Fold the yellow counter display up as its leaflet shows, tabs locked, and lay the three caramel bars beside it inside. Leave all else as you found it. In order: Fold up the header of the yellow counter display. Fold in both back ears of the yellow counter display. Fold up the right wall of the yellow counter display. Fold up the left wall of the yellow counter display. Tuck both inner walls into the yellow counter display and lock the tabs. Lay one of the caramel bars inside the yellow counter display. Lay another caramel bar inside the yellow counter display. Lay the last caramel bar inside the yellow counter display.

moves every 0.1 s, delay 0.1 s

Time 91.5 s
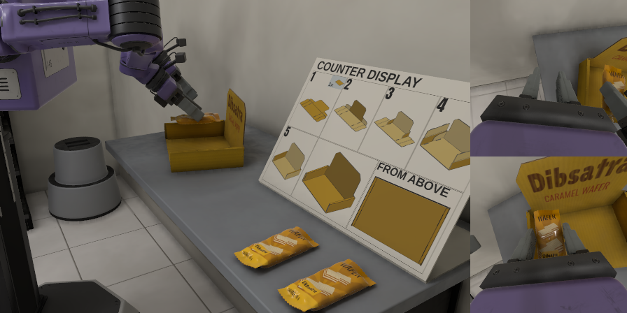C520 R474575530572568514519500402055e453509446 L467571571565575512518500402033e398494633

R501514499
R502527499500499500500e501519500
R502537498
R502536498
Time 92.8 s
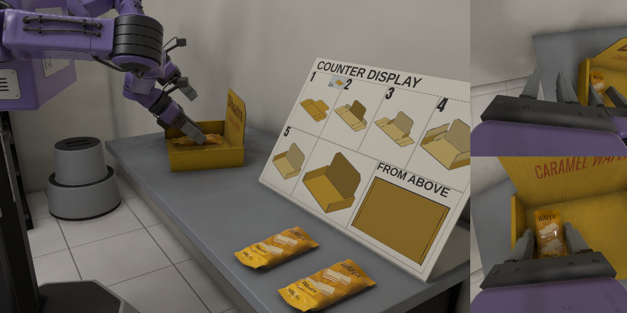C520 R475591529571568515520500402063e453518446 L467571571565575512518500402033e398494633

R504451484500499500500
R508463469500498500505
R514479452500496500500
R518491440500496500504
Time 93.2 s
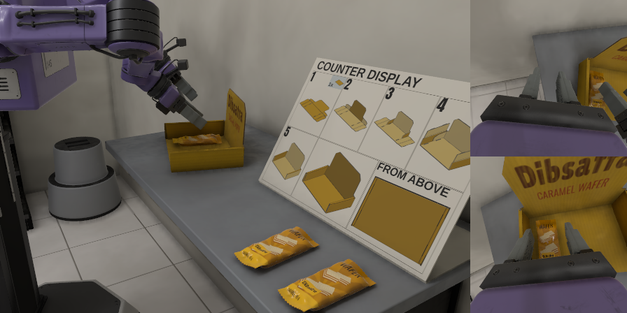C520 R476577523571568516522500402068e452509434 L467571571565575512518500402033e398494633

R519498434500495500500
R519500433500495500500
R519500433500495500500
R519500433500496500503
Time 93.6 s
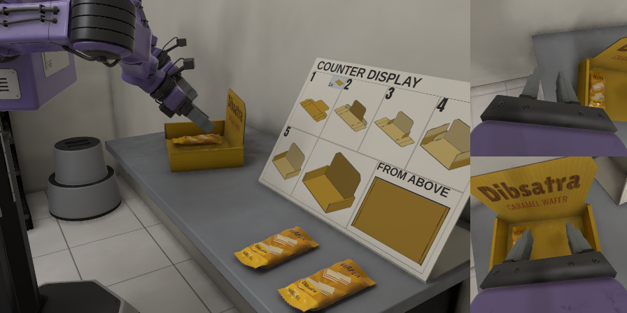C520 R482576502570568521528500404067e442509408 L467571571565575512518500402033e398494633

R519500433500496500500
R519499433500495500500
R519500433500495500500
R520499433500495499504
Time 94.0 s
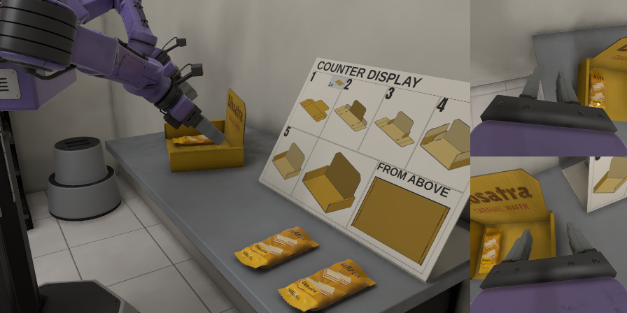C520 R488576482569568524532500405070e429510392 L467571571565575512518500402033e398494633

R519500433500496500500
R519499433500495500500
R519499433500495500500
R519499433500495500503
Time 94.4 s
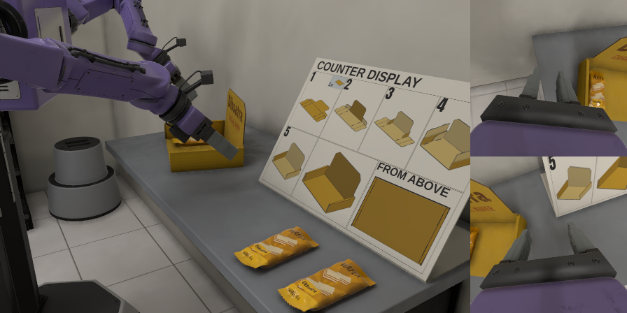C520 R495575456567568529539501408074e405513378 L467571571565575512518500402033e398494633

R520500433500495500500
R520500433499495500500
R519500433499495500500
R519499433500495499503
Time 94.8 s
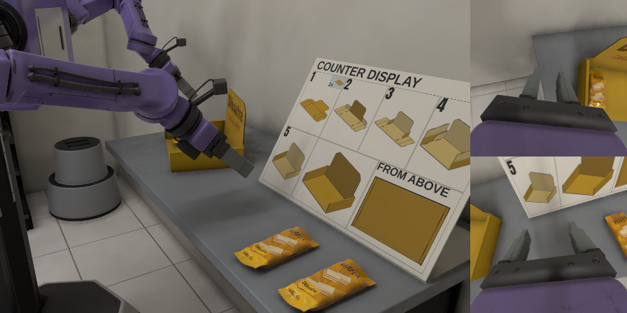C520 R500575437566568532544501410077e396515375 L467571571565575512518500402033e398494633

R518499433500495500500
R519499433500495500500
R519500434500495500500
R519503437500495500500
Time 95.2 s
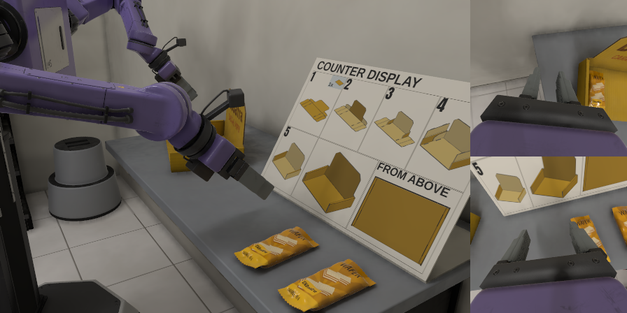C520 R506575414564568536549500413080e393517375 L467571571565575512518500402033e398494633

R518513449500496499500
R516523464499497499505
R511522481
R506513492
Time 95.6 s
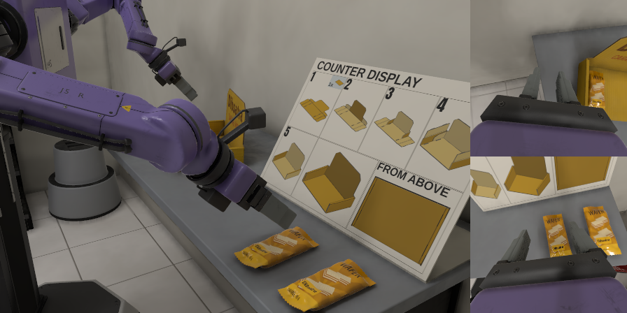C520 R513580394562568539553500415085e401515376 L467571571565575512518500402033e398494633

hold
hold
hold
R500500501500500500503
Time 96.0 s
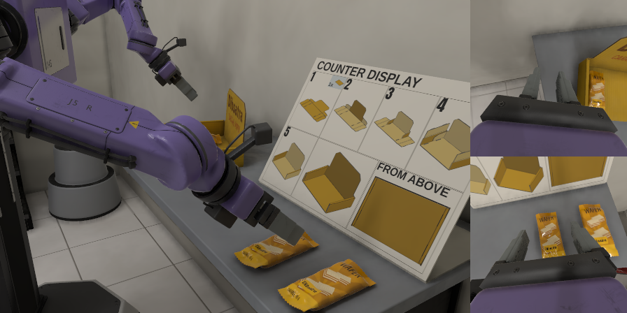C520 R514582393562568539553500415085e402515377 L467571571565575512518500402033e398494633

hold
R500500501500500500494
hold
R500500500
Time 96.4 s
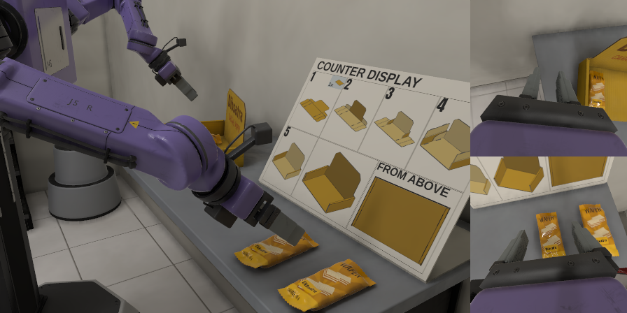C520 R514582393562568539553500415084e402515377 L467571571565575512518500402033e398494633

hold
R501502500
R505510504500498500500
R509520507500495500500
R509526507
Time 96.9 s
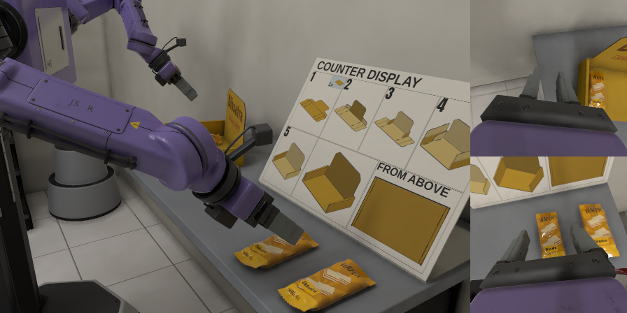C520 R514583393562568539554500416082e402514377 L467571571565575512518500402033e398494633

R507526505
R503518502
hold
R500502500500500500500
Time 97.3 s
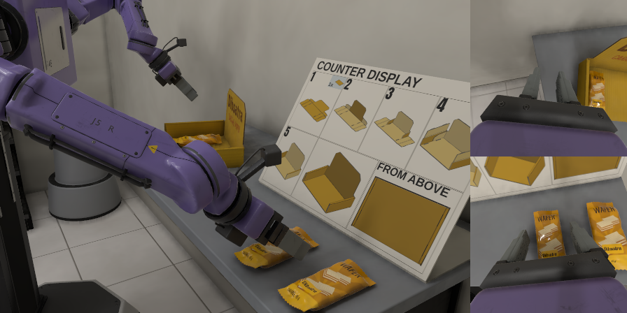C520 R517591395560568542557500418082e409516380 L467571571565575512518500402033e398494633

R500500500500500500467
hold
R500500500
hold
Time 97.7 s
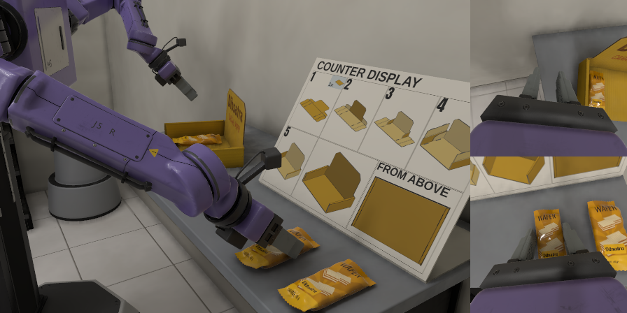C520 R517592395560568542557500418055e410516380 L467571571565575512518500402033e398494633

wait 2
R498488504
R495478510500501500500
R489474527500503500500
R482480544500504500500
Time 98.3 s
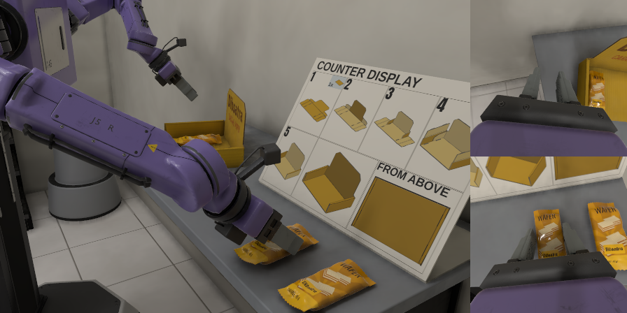C520 R517589396560568541557500418055e408515379 L467571571565575512518500402033e398494633

R477486557500505500500
R475489561501506500500
R474489561501506500500
R474489561501507500500
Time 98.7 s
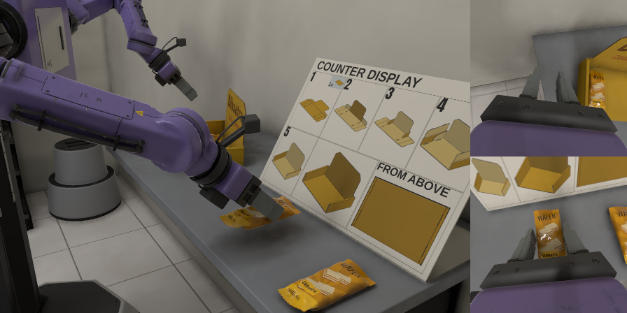C520 R509583415563568537551500414055e398515376 L467571571565575512518500402033e398494633

R474489560501506500500
R475489561501507500500
R474490560501507500500
R475490560500507500500e517495505 Le500501500
